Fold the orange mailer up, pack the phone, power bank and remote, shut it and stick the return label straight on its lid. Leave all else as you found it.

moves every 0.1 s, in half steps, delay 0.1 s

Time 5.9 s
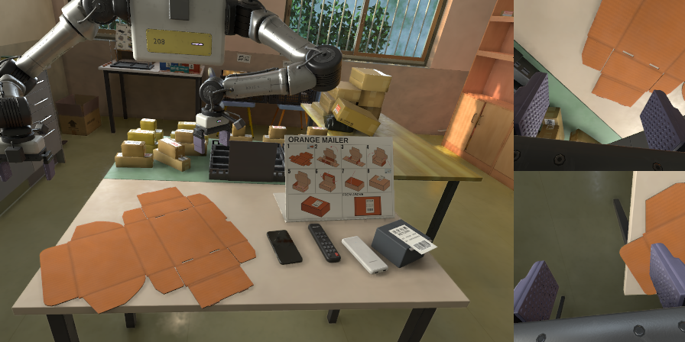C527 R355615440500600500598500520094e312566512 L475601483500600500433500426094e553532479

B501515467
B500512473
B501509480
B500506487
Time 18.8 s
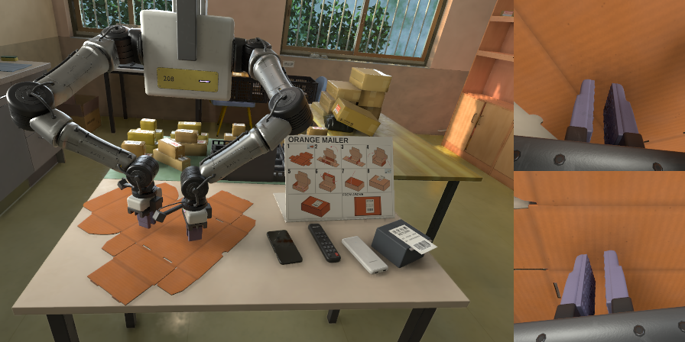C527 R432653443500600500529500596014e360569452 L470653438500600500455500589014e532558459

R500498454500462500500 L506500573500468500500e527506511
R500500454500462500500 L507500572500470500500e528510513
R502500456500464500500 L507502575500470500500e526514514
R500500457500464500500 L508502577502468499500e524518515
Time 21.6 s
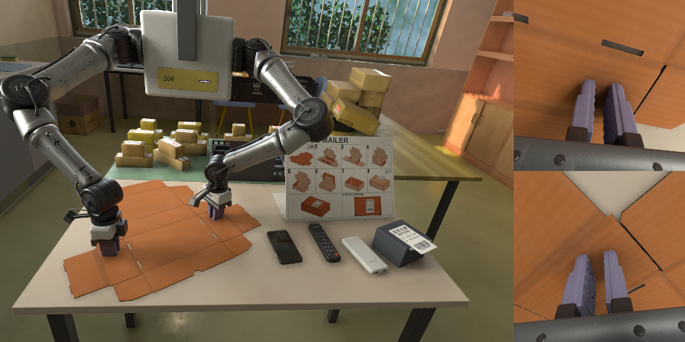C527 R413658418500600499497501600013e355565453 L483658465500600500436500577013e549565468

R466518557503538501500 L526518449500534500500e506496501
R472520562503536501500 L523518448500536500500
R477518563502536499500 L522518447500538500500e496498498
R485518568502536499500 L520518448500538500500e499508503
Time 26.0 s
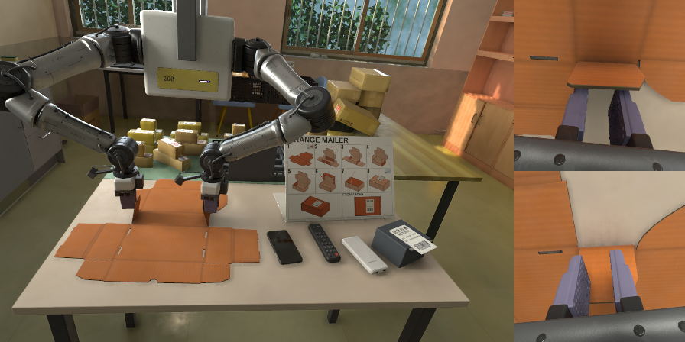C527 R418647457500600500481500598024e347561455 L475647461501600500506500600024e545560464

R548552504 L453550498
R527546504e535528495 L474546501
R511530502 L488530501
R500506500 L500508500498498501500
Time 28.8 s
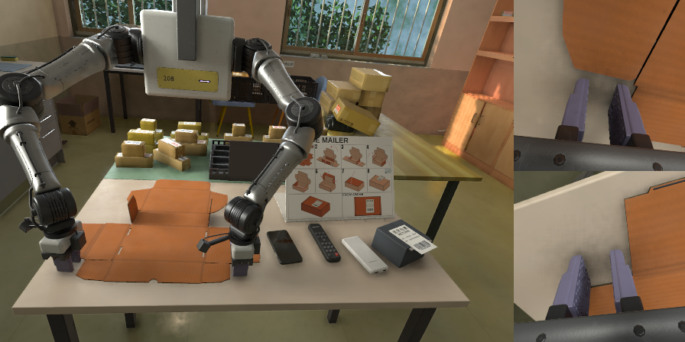C527 R395658402500600500502500600024e352565454 L505658409500600500485500599024e542565465

hold
hold
hold
hold
R506508501 L498504501
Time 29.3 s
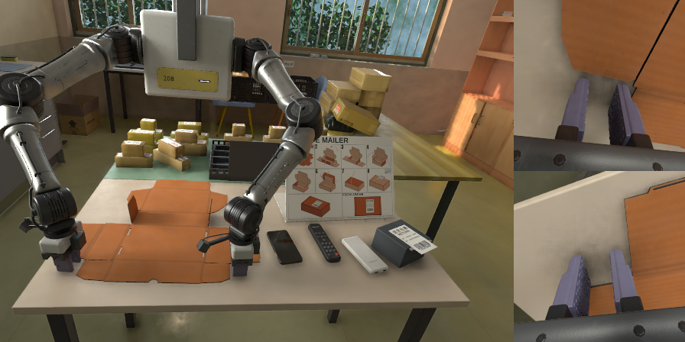C527 R395658402500600500502500600024e352565454 L505658409500600500485500599024e542565465

R510514501 L496508501
R517510501 L487508499
R522506500503500501500 L482502498503500501500
R523502502516500499500 L486498500516500502500
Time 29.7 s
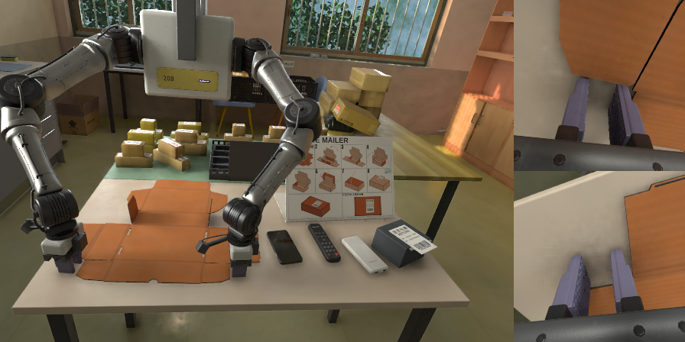C527 R396659402500600500502500600024e354566453 L503659409501600500485500599024e541566464

R518498502528498498500 L490494499528502503500
R520492501524484496500 L489488498523516506500
R522486500513470494500 L486482497513530508500
R522470500506472494500 L484468498504528507500
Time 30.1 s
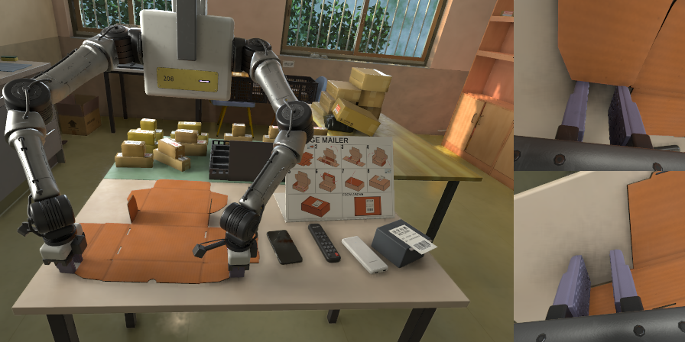C527 R397657402498599515494485599024e359567452 L503657408500599515493485599024e535568463

R523454499501480494500e493468490 L476454497499520506500e509468492
R536446500494488494500e489460491 L462448497493512504500e509460489
R550450503487494494500e490462492 L450452497488506503500
R561466505481498496500 L438466498479502502500
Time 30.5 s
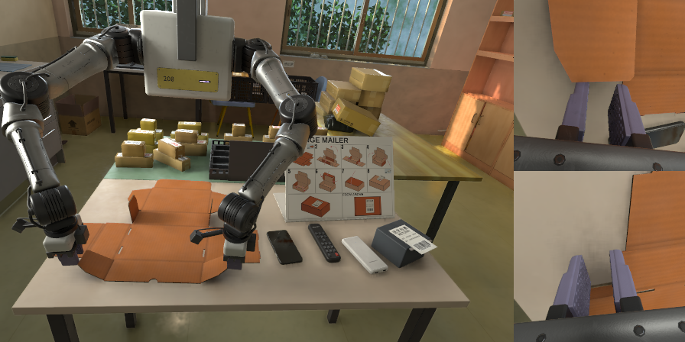C527 R401647401498599512482487598024e357559450 L499647408500599513505487599023e538560461

R569486506476498497500 L431484498477502501500
R574500506 L427500499486500500500
R575512505494500499500 L426514497496500501500
R574532503 L426532494
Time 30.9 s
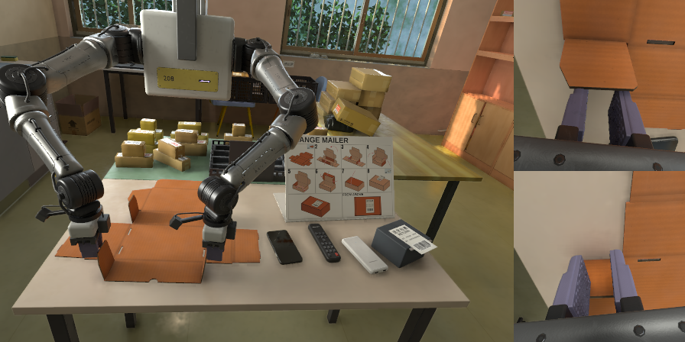C527 R416645402500600500481500598024e363559448 L484644407500600500506500600024e532560459

R568548505 L433546497
R548552507e557534498 L452552501e440534497
R527546504e540526502 L474546501
R512528499 L489528498
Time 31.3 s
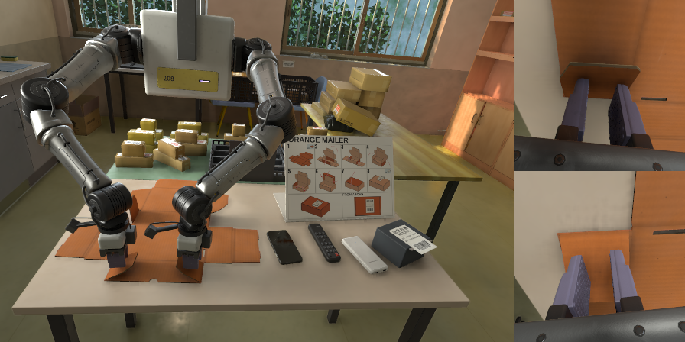C527 R428654403500600500481500598024e375567448 L472654406500600501506499600024e519567458

R503510501500502500500 L499508498
R498484504500514500500 L511478502498492501500
R498458508500526500540 L522446504500482500500
R509450518500526500540 L531428503499480498500
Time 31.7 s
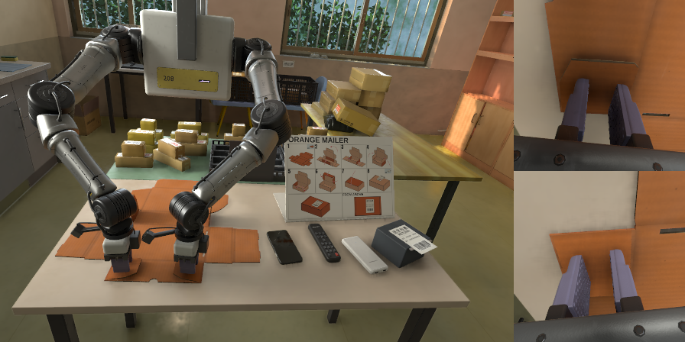C527 R429654404500600499488501599024e373564447 L473653407500600500501500600024e523564458

R522458533500520500540 L529428500500480500490
R540480555502508499540 L528438488500484500500
R555496571502498499540e517492493 L527450472502490499500e511468495
R563504576501494502540 L521472449502500499500e483486492
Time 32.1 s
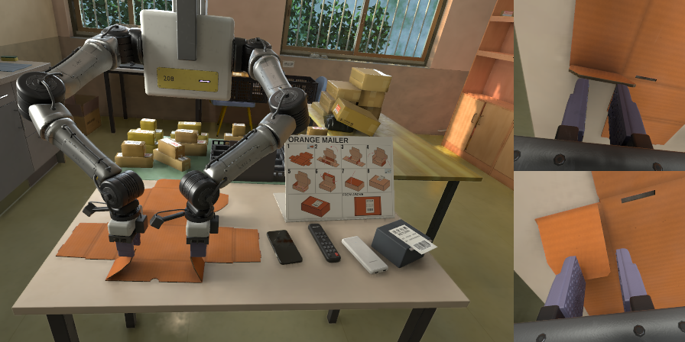C527 R435647413501600500499500600044e372561446 L479638405500600499488501599024e531555457

R562502574501494502532 L515492432500506500500e458508492
R560502575500494500500 L510514436500508500500
R556510573500494500500 L508530447500508500500
R545538556 L505552472
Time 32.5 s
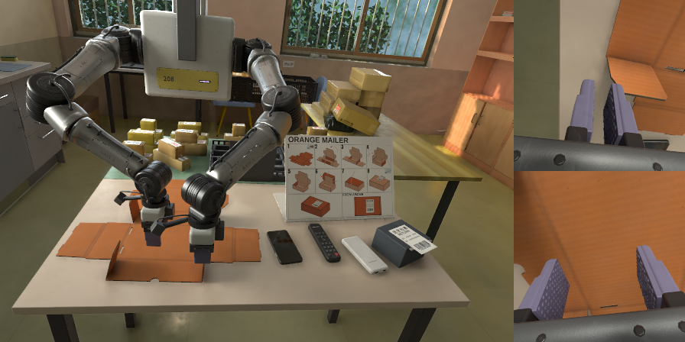C527 R449647429500600499495501600079e380562446 L482638392500600501492499600014e519560456

R528560534502498499500 L504564495
R511546517 L501546504
R502516503
R499500496 L499500496
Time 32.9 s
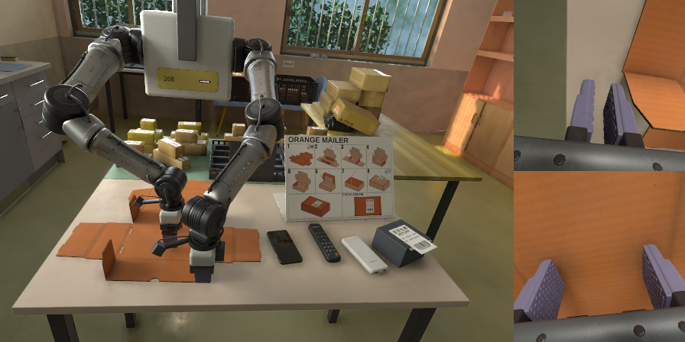C527 R454657437500600500494500600080e384568448 L483648390500600501493499600014e514567457

R501498497
hold
hold
hold
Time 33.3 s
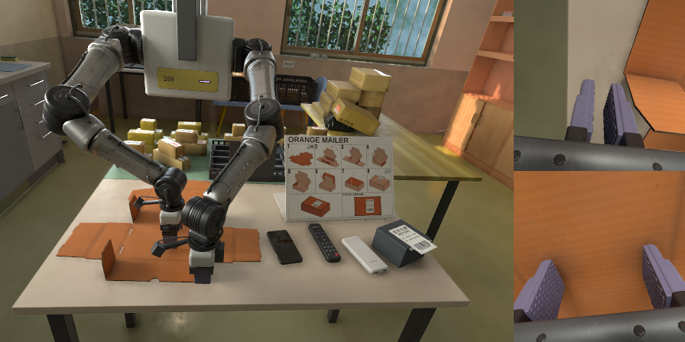C527 R454656436500600500494500600080e384568448 L483648390500600500493500600014e514567457

R501498497 L501500497
hold
hold
hold
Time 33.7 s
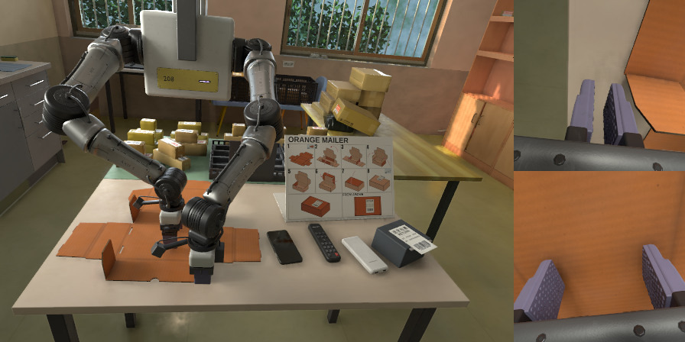C527 R454656436500600500494500600080e384568448 L483648390500600500493500600014e514567457

R501510502
R502518503
R502520506
R503520505 L501500504
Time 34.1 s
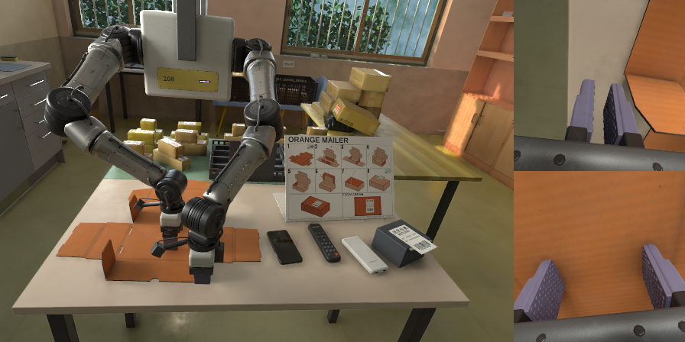C527 R454658436500600500494500600080e385570448 L483647389500600500493500600014e513567457

L503502522500502500500
L506500542
L505488543e553472500
L501476533
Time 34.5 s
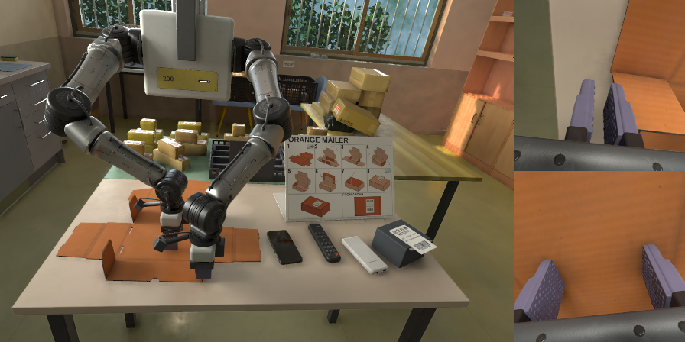C527 R454658436500600500494500600080e385570448 L483646395500600499494501600013e523563457

L497474543
L496472555
L497476567
L496486573
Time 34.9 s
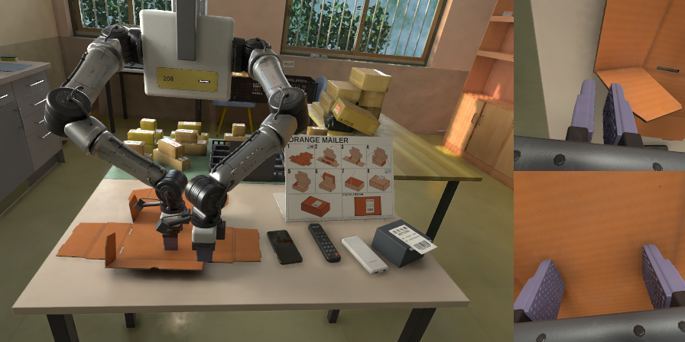C527 R454658436500600500494500600080e385570448 L482639404500600499494501600013e533556458

L495498575e537482509
L496510573e526490507
L495520568
R502514503500500500460 L498526559
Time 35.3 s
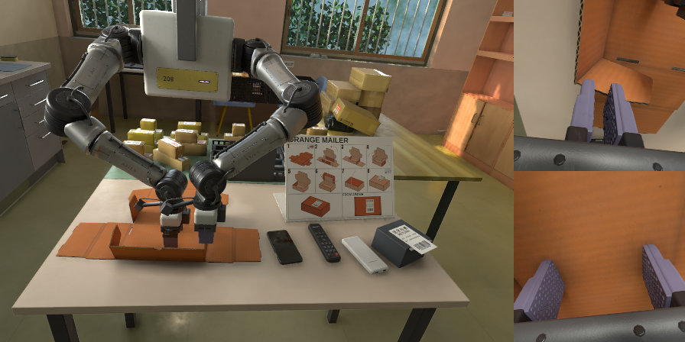C527 R454658436500600500494500600080e385570448 L481639418500600499494501600013e540553460

R502486492e501484494 L498520537
R500450478e491460487
R498420468e486446483
R495416465
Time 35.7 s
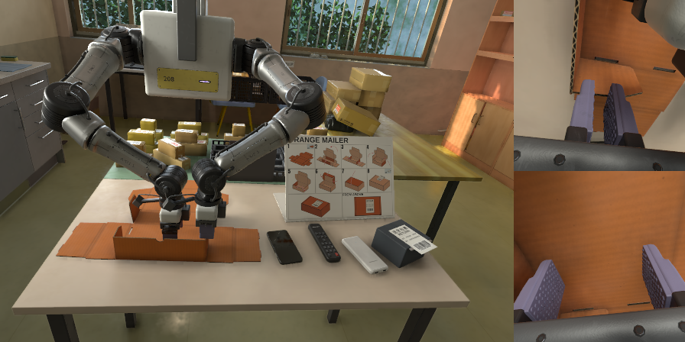C527 R454648432500600500494500600073e384563446 L481640422500600499494501600014e541554461

R500430454 L502510503
R503448440
R509474427
R514494423
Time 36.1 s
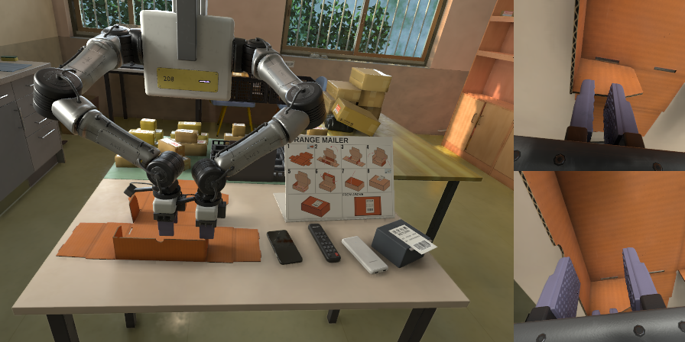C527 R455637419500600500494500600040e385557444 L481640422500600499494501600014e541554461

R509502453
R503502483
hold
hold
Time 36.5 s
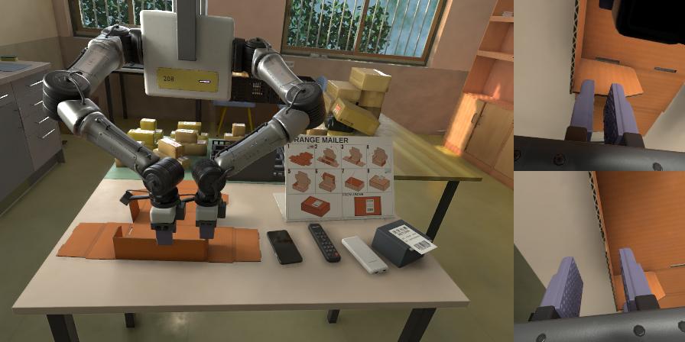C527 R456637412500600500494500600040e388558444 L481640422500600499494501600014e541554461

hold
hold
R499502503
hold
R499502503
R499502503
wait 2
R499510503 L501508502
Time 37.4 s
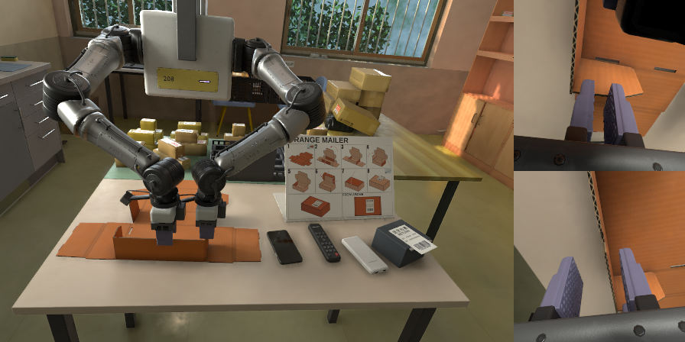C527 R456637412500600500494500600040e388558445 L481640422500600499494501600014e541554461

R499522503500500500468 L502508499
R500544507e513520506
R499558513 L501508502
R499542510
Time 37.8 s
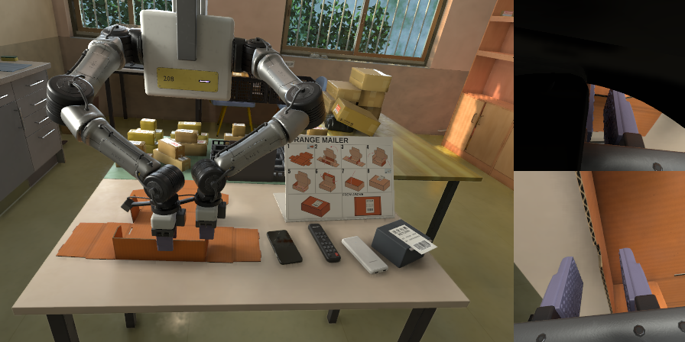C527 R456646413500600500494500600039e390563446 L481640422500600499494501600014e541554461

hold
R500500500
R500500500500500500480
hold
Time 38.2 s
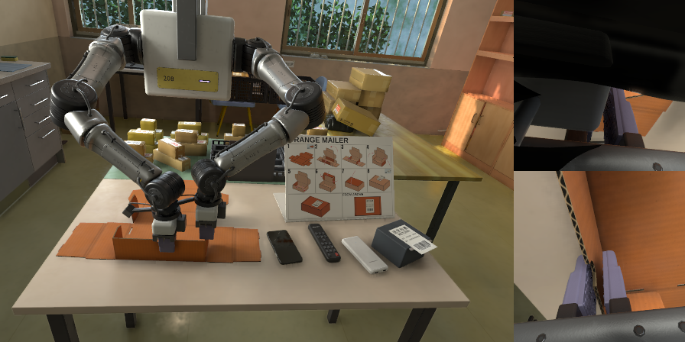C527 R456647414500600500494500600004e391564446 L481640422500600499494501600014e541554461

hold
hold
L501504504502498499540
L503488522502498499540
L505472543502500499540
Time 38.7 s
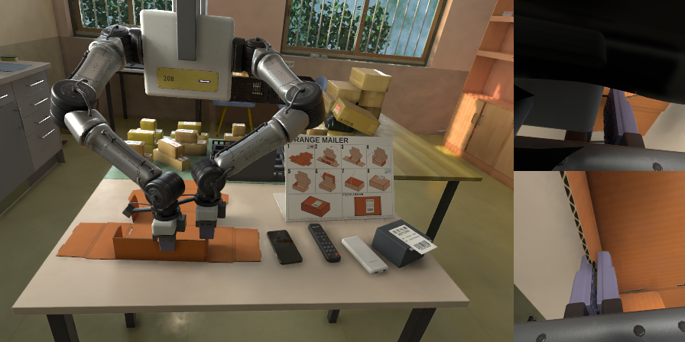C527 R456647414500600500493500600003e391564446 L481639424500600500493500600018e542553461

L502476554500500500540
L498490562500500500540
L495500568501500502540e517494508
L497502567501500502537
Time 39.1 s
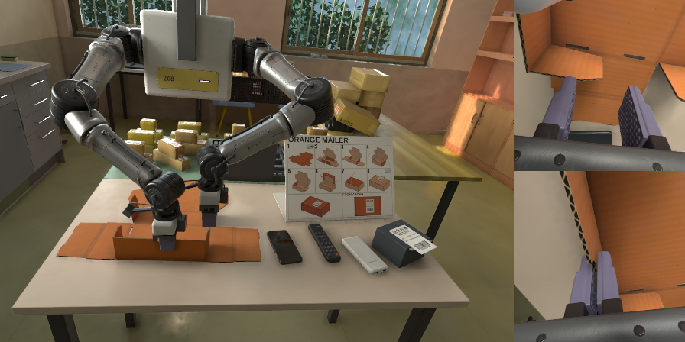C527 R456647414500600500493500600003e391564446 L481636437500600500493500600054e547550463

L496500565
L497500567
L495500568
L494502567
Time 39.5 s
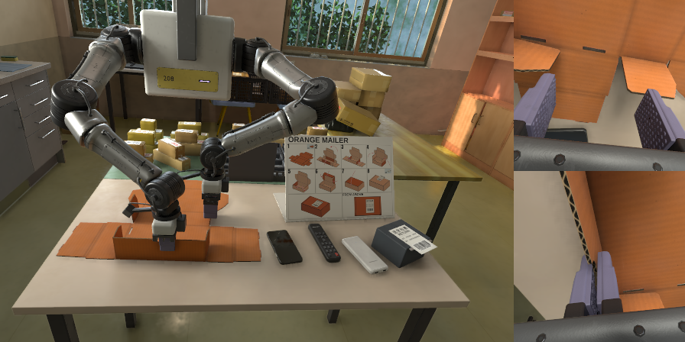C527 R456647414500600500493500600003e391564446 L480636452500600500493500600082e551551465

L496508565
L497520560e499516503
L498552537
L499576510
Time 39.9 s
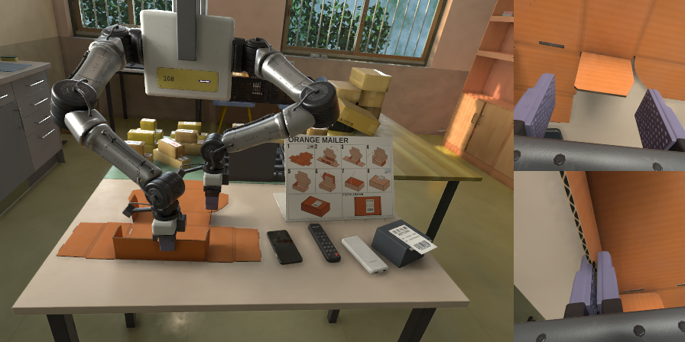C527 R456647414500600500493500600003e391564446 L479642464500600500493500600082e551556466

L502558492
L500520478
L501490473
L501474473
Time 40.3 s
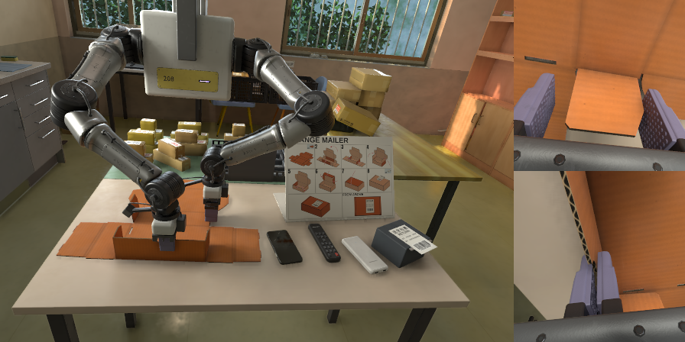C527 R456647414500600500495500600003e391564446 L479648461500600500494500600083e549560467

L503466464
L501464451
R502502506502494499500 L500468440
L502476431
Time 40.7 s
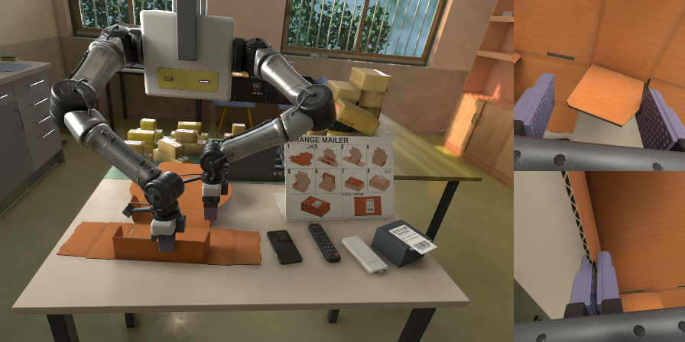C527 R456647413500600498496502600003e390564446 L479641453500600501494499600083e549555465

L503488428
L504500430e479490487
L503514440
R501502509504494499513 L502522456
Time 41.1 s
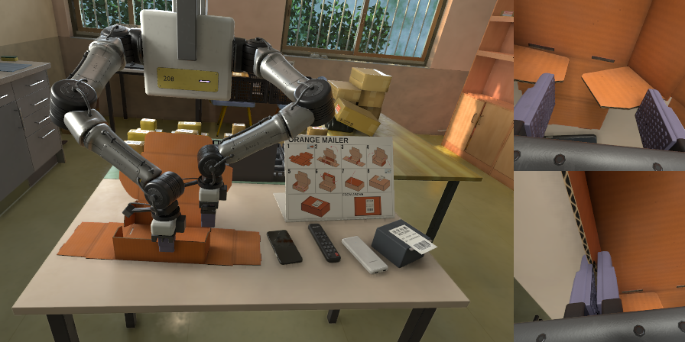C527 R456647413500600498496502600003e391564446 L479639438500600502493498600082e546552463

L501520480
L501516497
hold
hold
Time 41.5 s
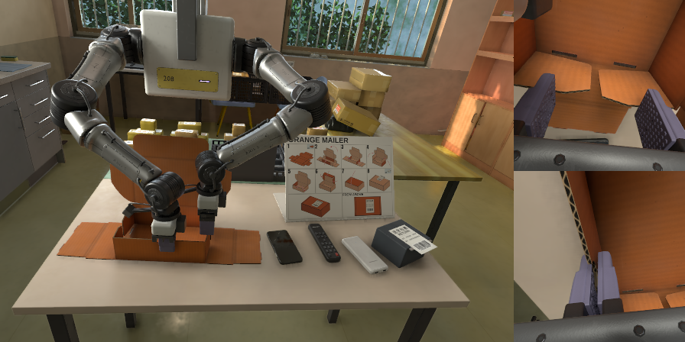C527 R456647413500600500494500600013e391564446 L480640435500600501493499600082e545553462

hold
R499494503500498500485
R495456503
R489424505500494500500
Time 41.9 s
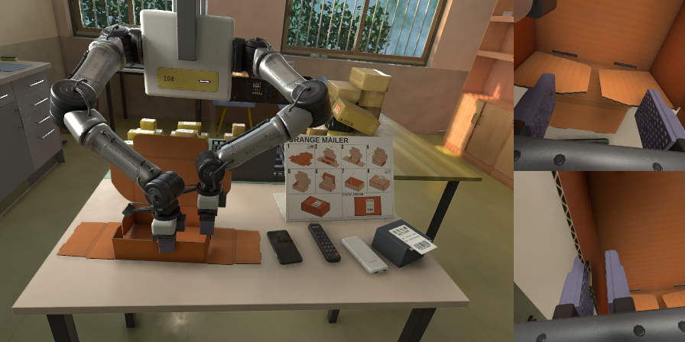C527 R456644414500600500493500600011e389562446 L480640435500600501493499600082e545553462

R470438508500482500500e456452488
R447474511500468500500
R431492520501458502500
R427494517502454499500
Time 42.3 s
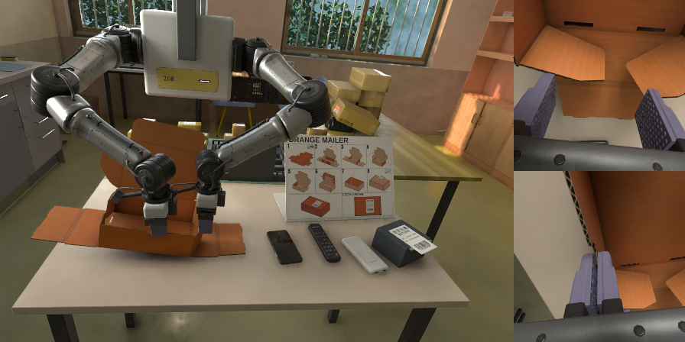C527 R446636416500600499476501597003e378555444 L480642436499600500494500600082e545553463

R431500512500456500500
R431502512499460503500
R435502515499462503500e446482510
R434502513499462503500e449480510
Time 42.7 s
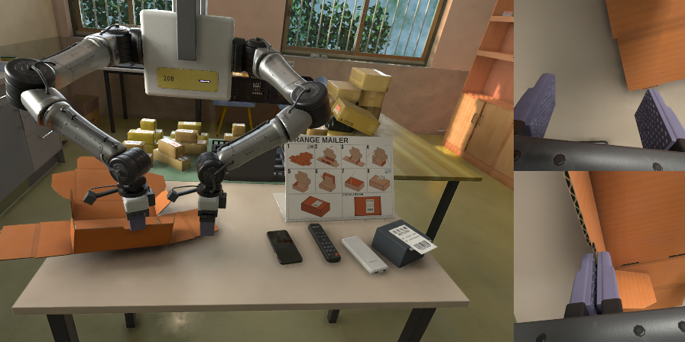C527 R432635419501600500447500585003e364552446 L480642436500600500493500600082e545553463

R434500513498462501500
R434500513498464501500
R434500513498464501500
R434502513498462501500
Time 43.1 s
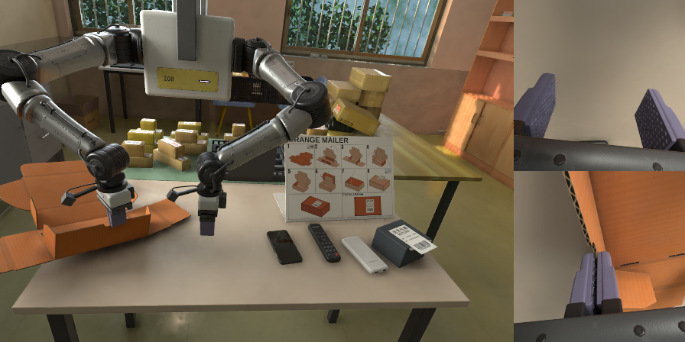C527 R417635422501600501425500566003e351549450 L480642436500600500493500600082e545553463

R436502512498462501500
R436504512498462501500
R433508511498462501500e453486524
R426512511498464501500e453488527
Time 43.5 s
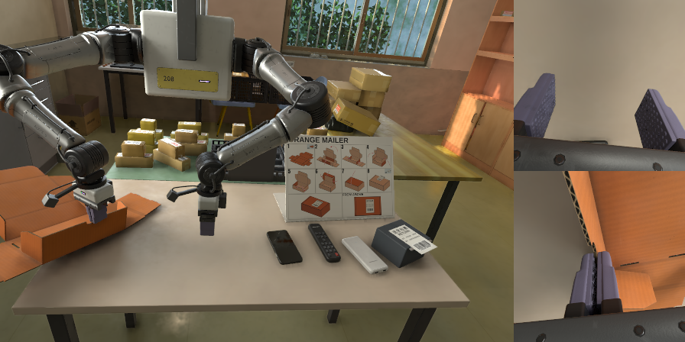C527 R403636425500600501409500541003e340547455 L480642436500600500493500600082e545553463

R417522512497464499500e446494534
R408534514497462499500
R404542514497462499500
R408552514495464503500
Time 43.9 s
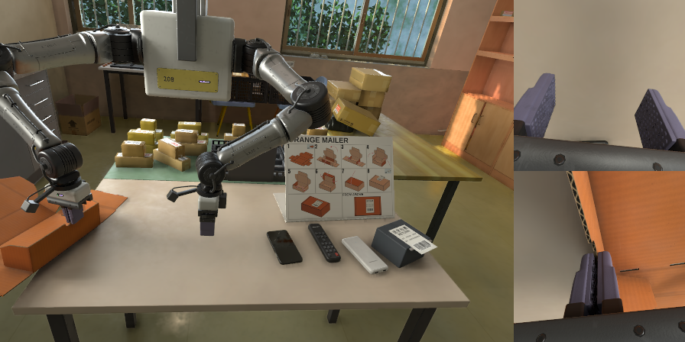C527 R384641427502600503401501514003e329547463 L480642436500600500493500600082e545554463

R438576512495476503500
R467606515498488504500e507564507
R507502503502500499500
hold
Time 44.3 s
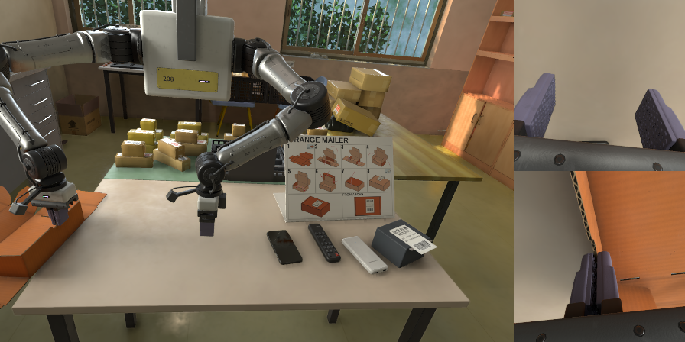C527 R378642427502600501400502505002e325546466 L480642435500600500493500600082e545554463

R504504502499500498500
hold
hold
R503508501
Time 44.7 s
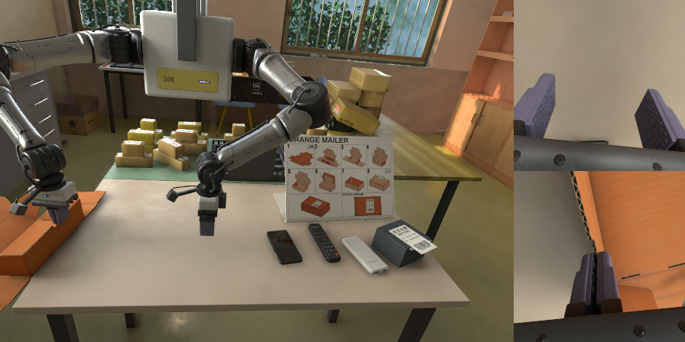C527 R379641427502600502400502505002e325546466 L480642436500600500493500600082e545554463

R503506501 L501500502
R503504501
R502502499
R502500499
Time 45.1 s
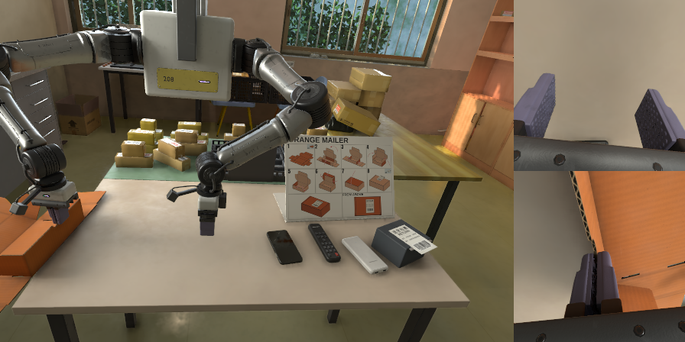C527 R379641427502600503400502504002e325546466 L480641436500600500493500600082e545554463

R502500499
R502500499
hold
R504500499
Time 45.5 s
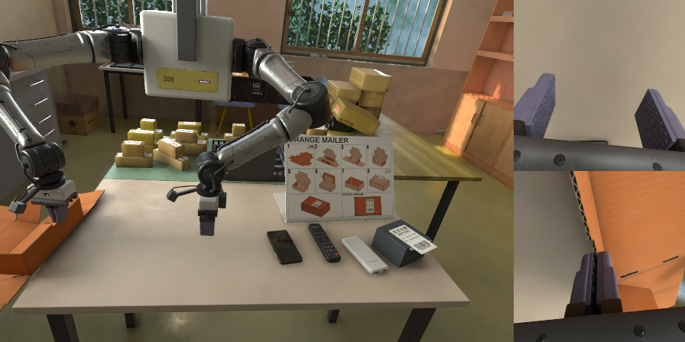C527 R378640427502600503400502504002e325546466 L480641436500600500493500600082e545554463

R504500499
R515498497494506502500 L501484502500500500512
R538492496492512503500 L501450502
R568488493491518501500 L503426505
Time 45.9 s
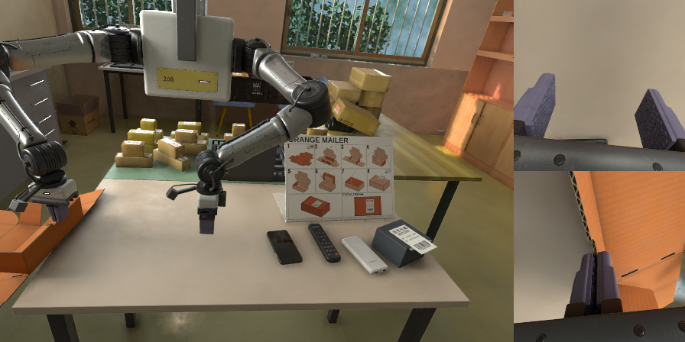C527 R381639427500600501400499507003e327545465 L479637436499600500493500600086e546551463

R587494490493524500500e549506462 L504422517
R587500490494528499500e555508460 L502438539
R579502488496534498500e551510465 L502466564
R570504489499536498500 L500490579e518488509
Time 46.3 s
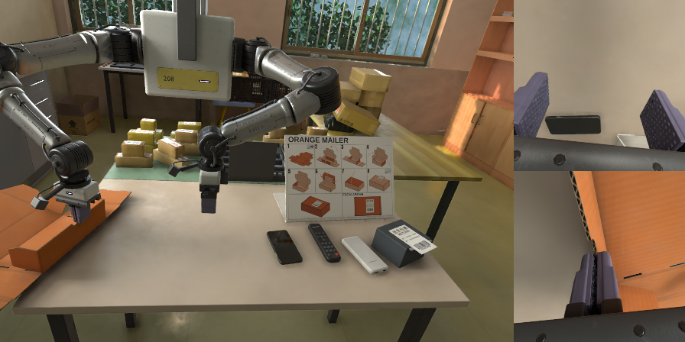C527 R398638425499600498404499528003e338547457 L480624444500600499493500600094e551543465

R565504490499536498500 L499500585
R563502487497536499500 L500498568
R563504487497538499500 L500502536
R563502487497538499500
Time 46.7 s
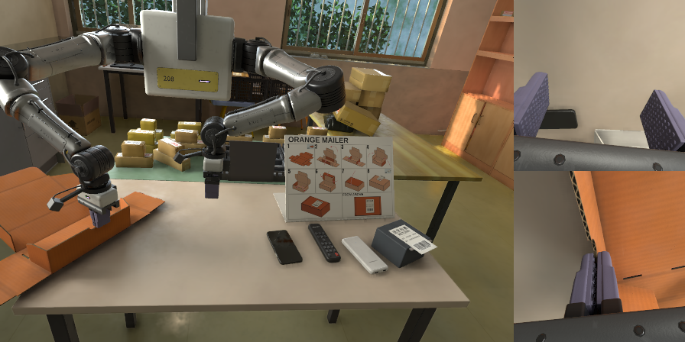C527 R412638422499600499416499554003e349550451 L480623458500600500493500600094e554543466

R563504487497538499500
R563502487497538499500
R562504488497536499500
R562504488497536499500
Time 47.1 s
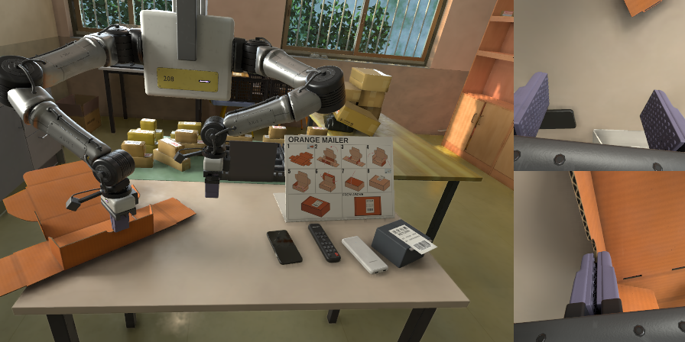C527 R426639420498600499435499576003e360554448 L480623458500600500493500600094e554543466

R562504488497538499500e556508487
R563502487498538501500
R563502487498536501500
R562504488498536501500
